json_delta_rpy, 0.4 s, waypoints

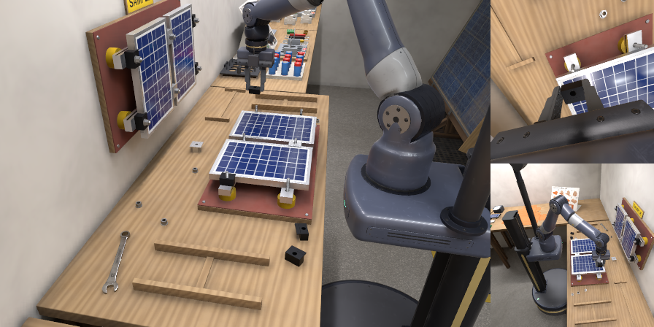R 476 -320 160, 1 0 -100, -100 3 -1, 35. Base. Camera 258 873 604, 17 -84 -52, -98 -21 1

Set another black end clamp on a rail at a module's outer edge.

{"arm": {"position": {"x": -2.5, "y": -13.5, "z": 2.7}, "rotation": {"roll": -0.4, "pitch": 0.1, "yaw": 2.4}, "grip": 0.26}, "base": {"forward": -0.1, "left": 0.0, "turn_left": 0.0}}
